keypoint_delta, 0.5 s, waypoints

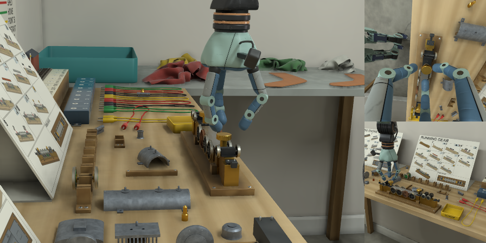R 81 199 852, 1 100 0, -97 1 23, 36, tips 0 -27 146, 22 13 146, -22 13 146. Base. Camera 304, 1 23 97, 100 -3 0

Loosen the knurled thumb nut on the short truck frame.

R498512503474500508524499490t500505498i493496497m507496497
